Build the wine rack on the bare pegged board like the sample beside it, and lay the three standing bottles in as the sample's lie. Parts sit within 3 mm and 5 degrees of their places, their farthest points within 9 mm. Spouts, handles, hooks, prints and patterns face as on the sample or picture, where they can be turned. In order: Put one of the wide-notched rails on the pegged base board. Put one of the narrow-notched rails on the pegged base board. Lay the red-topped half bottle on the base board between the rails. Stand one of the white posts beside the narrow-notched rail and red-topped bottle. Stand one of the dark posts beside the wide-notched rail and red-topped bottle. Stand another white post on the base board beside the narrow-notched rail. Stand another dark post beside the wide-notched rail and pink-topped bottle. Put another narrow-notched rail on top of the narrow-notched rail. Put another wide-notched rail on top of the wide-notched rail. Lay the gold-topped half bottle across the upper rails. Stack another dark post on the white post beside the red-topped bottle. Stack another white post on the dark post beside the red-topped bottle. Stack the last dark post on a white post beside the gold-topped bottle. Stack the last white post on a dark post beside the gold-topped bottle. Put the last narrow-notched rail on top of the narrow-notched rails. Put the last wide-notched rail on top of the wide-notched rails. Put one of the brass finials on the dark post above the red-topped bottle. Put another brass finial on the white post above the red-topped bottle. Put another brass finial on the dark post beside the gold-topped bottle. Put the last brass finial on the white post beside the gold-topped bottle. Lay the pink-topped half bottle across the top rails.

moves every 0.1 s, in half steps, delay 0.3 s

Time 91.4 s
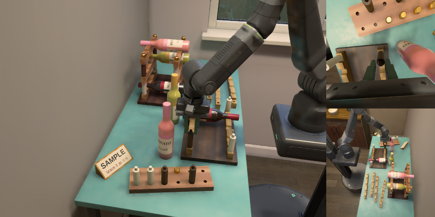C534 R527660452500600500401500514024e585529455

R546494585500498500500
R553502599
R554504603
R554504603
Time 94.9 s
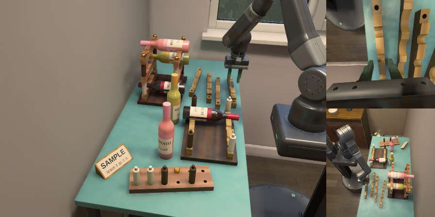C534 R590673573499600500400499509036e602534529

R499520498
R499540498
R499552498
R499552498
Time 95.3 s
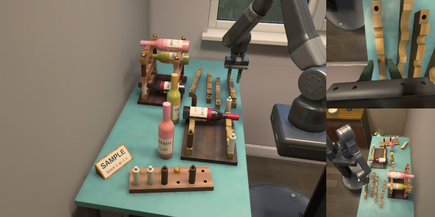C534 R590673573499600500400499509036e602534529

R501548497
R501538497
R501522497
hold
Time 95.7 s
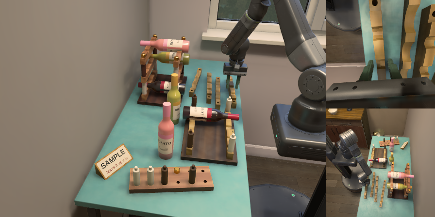C534 R589683573499600500400500509036e597540535

hold
R502498499499500498464
hold
hold
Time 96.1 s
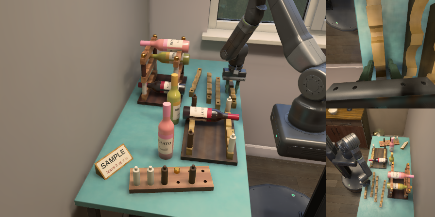C534 R589689572499600500400500509036e595544538

hold
R501494497
R500474496
R501454488
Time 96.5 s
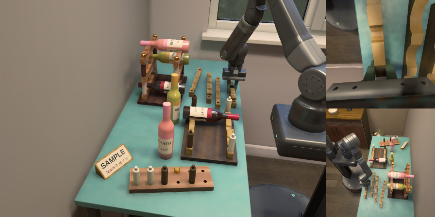C534 R589689573500600499400500509022e595545538

R508446463
R514450433
R515456413
R514458402500502500500
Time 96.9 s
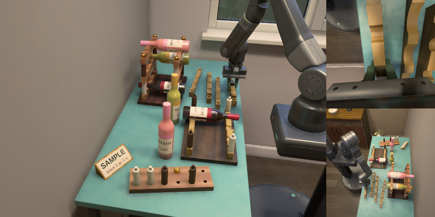C534 R589684572500600499400500509022e597541535

R512460396
R507460396
R503460396
R497458397
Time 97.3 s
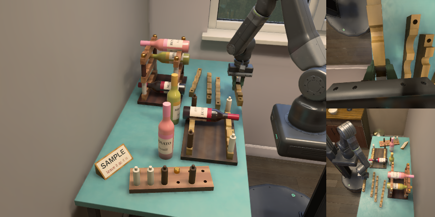C534 R592675555500600500401500510022e600530521

R488458397500502500500
R481458398
R474460401
R469460404
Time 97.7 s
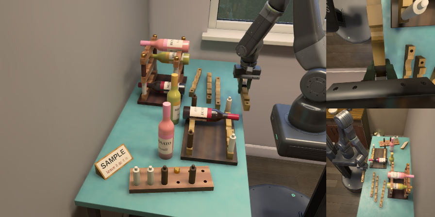C534 R593666533500600500401500510022e605521503

R461458406498502501500
R456458406
R449460409
R444462412
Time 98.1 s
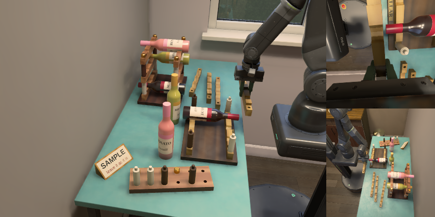C534 R588658512501600501401501511022e614514485

R442462417
R443466423
R456488441498502501500
R470514461
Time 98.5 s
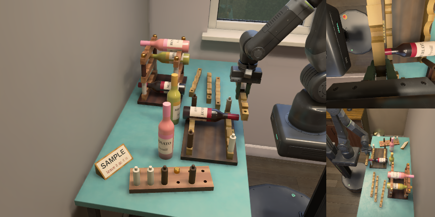C534 R578649492500600501401500512022e623512475

R484534481
R493540495
R498526501
hold
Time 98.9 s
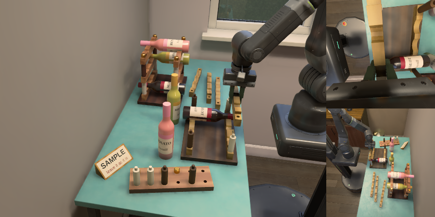C534 R569647479500600500401500513022e621512471

hold
hold
hold
hold
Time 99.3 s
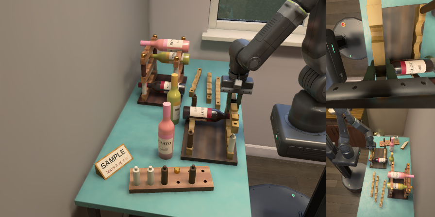C534 R568653479500600500401500513022e614514470

hold
R501500502
hold
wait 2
R502510499
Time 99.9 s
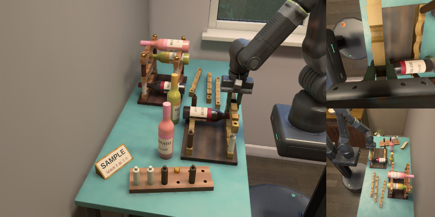C534 R568653479500600500401500513022e614514470

R502520499498500501500
R500522500
R501518502
R503516501
R502518499
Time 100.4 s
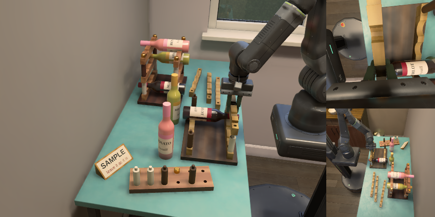C534 R568656479500600499401500513022e611515470

R500520500
R501518502
hold
R502500499
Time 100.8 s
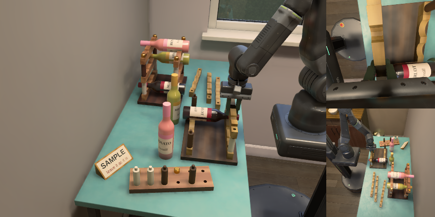C534 R568659479500600499401500513022e606517469

hold
hold
R500500500500500500514
hold
hold
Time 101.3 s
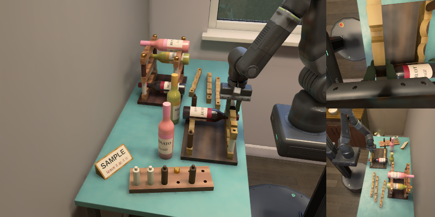C534 R568660479500600499401500513022e605517469

hold
R503496501
R503474501
R501446502
R502420508
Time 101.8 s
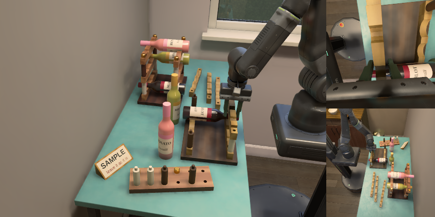C534 R568661479500600499401500513036e604517469

R503410521500500500494
R503432552
R504468581
R503502601
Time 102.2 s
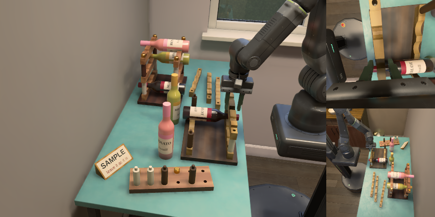C534 R568650479500600499401500513036e617513471

R502520610
R504526614
R507526615
R507528615503502501500
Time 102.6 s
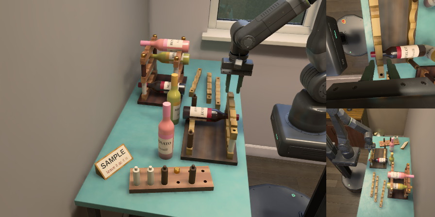C534 R569641494500600498401500513030e625512476

R507528615
R506528613
R504526614
R504528614
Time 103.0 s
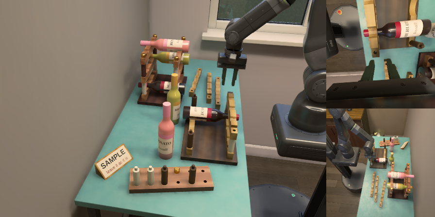C534 R570647519499600498401500514030e614514485

R506528613
R508530612
R508538607
R504560587504500498500
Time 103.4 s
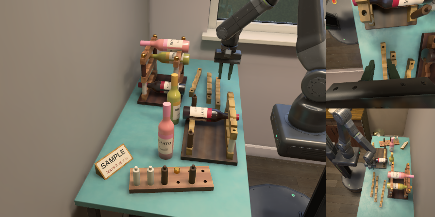C534 R570652543499600499401500514030e606520500

R503580561
R501576530
R500560509
R502532499
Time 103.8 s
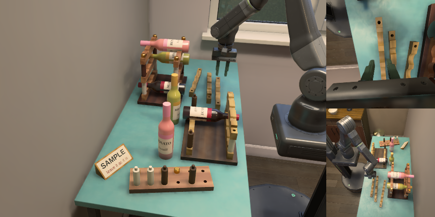C534 R571661565500600499401500514030e599529517

hold
hold
hold
hold
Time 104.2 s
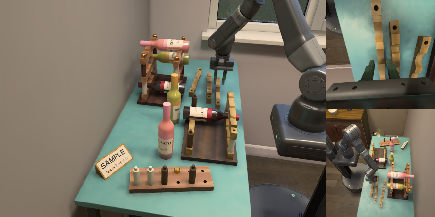C534 R571674569500600500401500514030e592537525

hold
hold
R502498495
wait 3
R500516500500502500500
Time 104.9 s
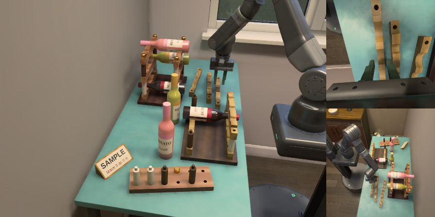C534 R572674569500600500401500514030e592537525

R499536498
R499550498
R501550497
R502546499
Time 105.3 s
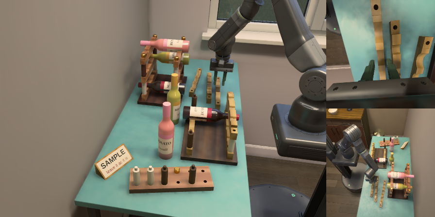C534 R571677569500600500401500515030e592537526

R501536497
R501520497
R501506497501500502500
hold
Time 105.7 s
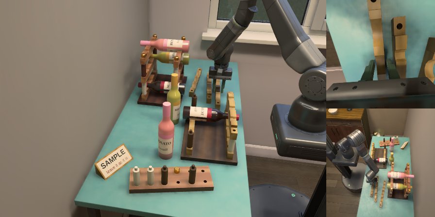C534 R571687569500600500401500515030e586544531

R504498498500500500470
hold
hold
hold
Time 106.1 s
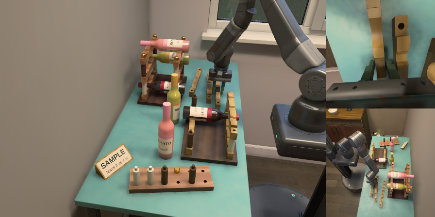C534 R571689569500600500401500515030e585546532

hold
hold
hold
hold
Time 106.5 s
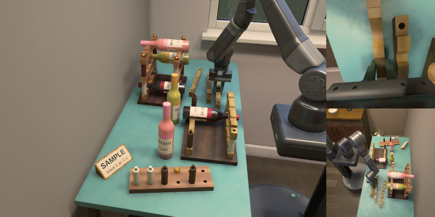C534 R571689569500600500401500515022e585546532

R499474498
R499446498
R497416490
R495402480
R483404460
R473418440
R463440420
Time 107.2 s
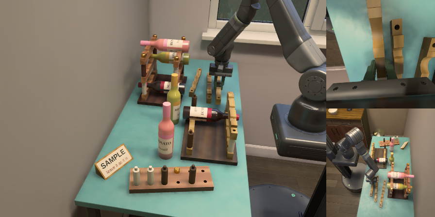C534 R571679569500600500401500515022e590539527

R458458409
R455470404
R455474402
R456476401498498501500
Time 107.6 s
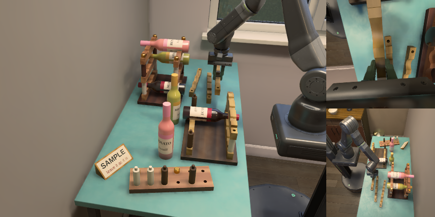C534 R565662557500600500401500515022e596528512

R456476401
R455474402
R453474403
R455476402
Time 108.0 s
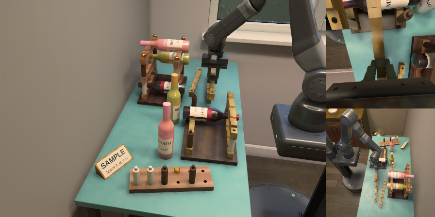C534 R556656536500600500401500514022e596523498

R453476403
R453474403
R455476402
R456476406
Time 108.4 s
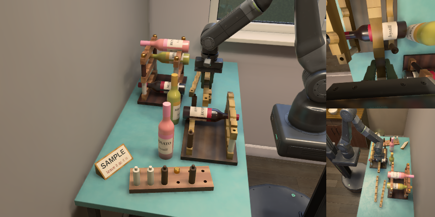C534 R546651515500600500401500514022e597521486

R457480412
R467498432
R480522454
R489538478
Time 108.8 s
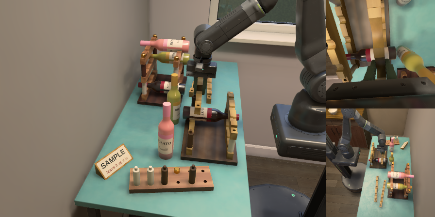C534 R536646494500600500401500514022e598520476

R497540495
R503526501
hold
hold
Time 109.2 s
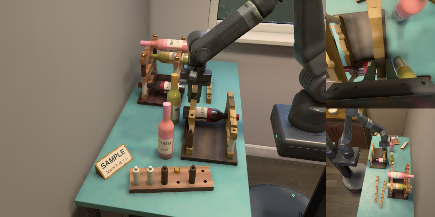C534 R531649483500600500401500514022e593522472

hold
hold
hold
R503498501
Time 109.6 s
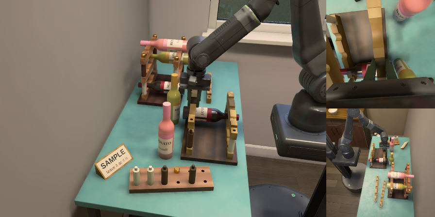C534 R531653483500600500401500514022e590524471

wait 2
R503510501500498500500
R503520501
R503520501
R503516501
R503516501
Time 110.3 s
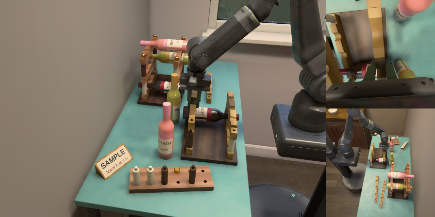C534 R531654484500600500401500513022e590524471

R503518501
R503518501
R502518499
R502506499
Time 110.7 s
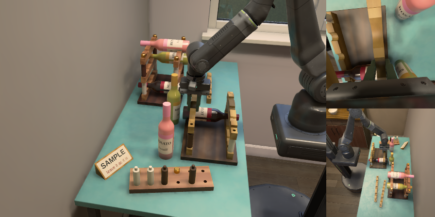C534 R531658484500600500401500513022e586526471

R502500499
hold
hold
R502500499500500500514
hold
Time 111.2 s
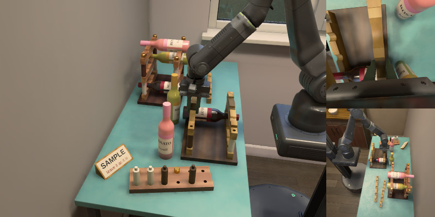C534 R531660484500600500401500513022e584527471

hold
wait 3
R501484502
R501460502
R503442501500492500500
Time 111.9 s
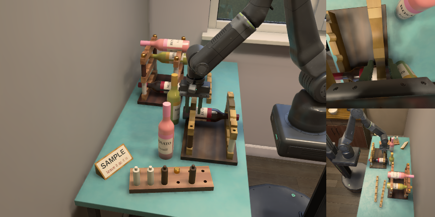C534 R531661484500600500401500513036e584527471

R503438501502476499500
R499442503504466498500
R492446506503462496500
R486450511503462496540
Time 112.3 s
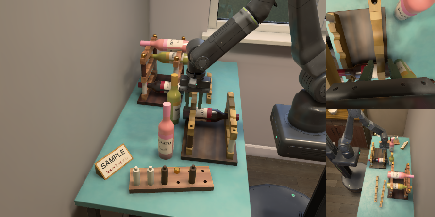C534 R531653484500600500401500511036e590524471

R477454516502462495540
R469458519504462494540
R460464524504462494540
R454466529501464493532
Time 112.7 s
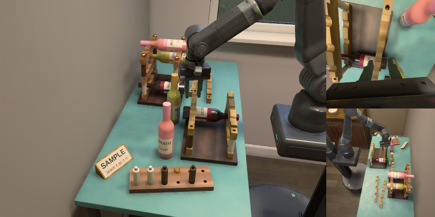C534 R529642485502600502401502484036e596521472

R452466530501464493500
R452468530503462492500
R451468528503462492500
R451466528500462491500
